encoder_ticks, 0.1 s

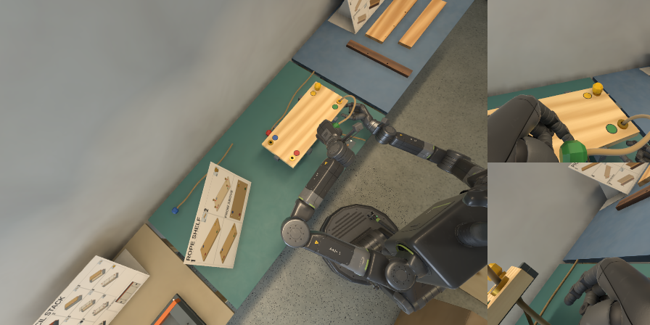R joints 22 30 -33 93 -30 -26 152, 619 -178 952, 72 69 -11, 69 -72 0, 17, tips 15 24 124, 15 70 125, 7 43 74, -10 40 66, -22 39 59. L joints 96 36 -81 107 60 -61 102, 530 6 1151, 12 -63 -77, -98 -17 -1, 14, tips 15 -27 124, 15 -65 125, 7 -45 62, -10 -43 56, -22 -42 51. Torso joints 329. Base. Camera 273 475 2162, 33 -7 -94, -56 -82 -13
2302,2387,1677,3106,1706,1758,3780,17,15,24,124,15,70,125,7,43,74,-10,40,66,-22,39,59,3140,2458,1123,3267,2733,1350,3214,14,15,-27,124,15,-65,125,7,-45,62,-10,-43,56,-22,-42,51,329,0,0,2048

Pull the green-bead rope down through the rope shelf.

2309,2370,1678,3091,1706,1760,3769,16,15,26,124,15,67,125,7,43,75,-10,40,66,-22,39,59,3139,2458,1123,3266,2733,1351,3214,0,18,-52,116,19,-41,117,7,-45,63,-11,-44,55,-22,-42,51,329,0,0,2048
